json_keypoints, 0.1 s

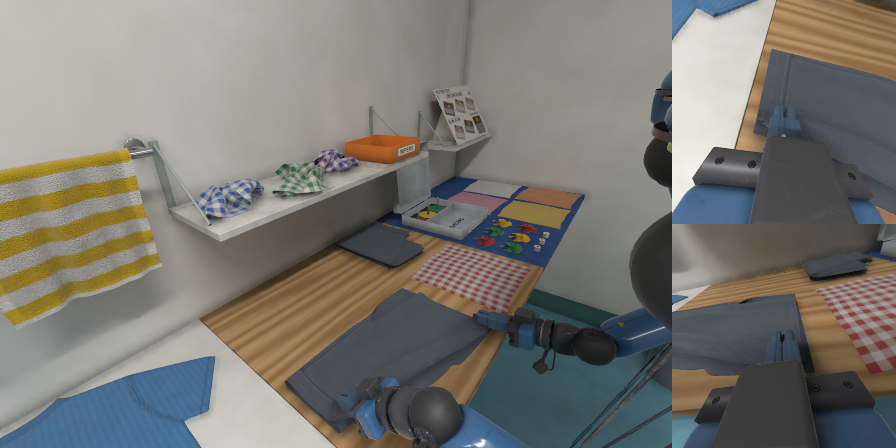R 339 -168 828, 98 0 -17, 1 -100 0, 4. L 463 234 821, 82 0 -57, 0 -100 0, 4. Base. Camera 158 544 1408, 63 -66 -41, -74 -67 -6
{"right": {"points": [221.1, -169.0, 848.4, 339.3, -156.3, 827.5, 339.4, -180.5, 827.6]}, "left": {"points": [365.1, 234.3, 890.0, 463.3, 222.2, 821.2, 463.3, 245.8, 821.2]}, "base": [0.0, 0.0, 0.000]}

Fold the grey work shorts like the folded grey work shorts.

{"right": {"points": [219.2, -168.3, 836.0, 336.9, -157.2, 812.3, 336.8, -180.2, 812.2]}, "left": {"points": [366.5, 234.3, 885.0, 461.9, 221.6, 812.1, 461.8, 247.8, 812.2]}, "base": [0.1, 0.0, 0.000]}
